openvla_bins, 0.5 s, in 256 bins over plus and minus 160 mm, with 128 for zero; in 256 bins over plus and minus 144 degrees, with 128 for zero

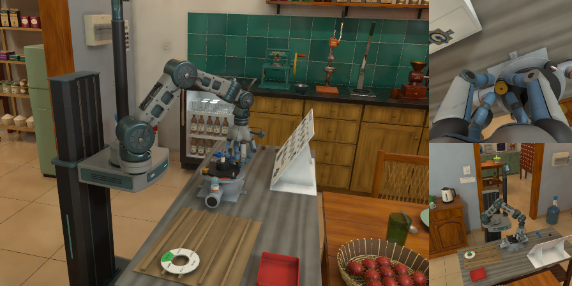R 102 72 1540, -3 94 34, -98 3 -18, 39, tips 0 -29 158, 29 0 157, 0 29 157, -29 0 157. Base. Camera 705, 3 -94 -34

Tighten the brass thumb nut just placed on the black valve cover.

128 128 128 128 127 128 26 128 138 128 119 128 128 128 119 128 138 128 128 128 128 128
